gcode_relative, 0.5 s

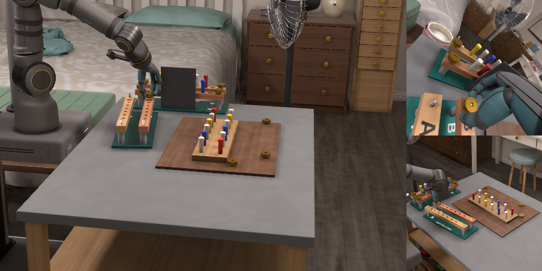R 392 71 77, -2 0 -100, 45 89 -1, 28, tips 12 19 104, 18 60 105, 4 59 105. Base. Camera 834 -1861 662, -13 93 -34, 99 15 2

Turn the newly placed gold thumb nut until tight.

G91 G1 X0.4 Y0.2 Z0.2 A-0.4 B-0.3 C56.1 S28.0
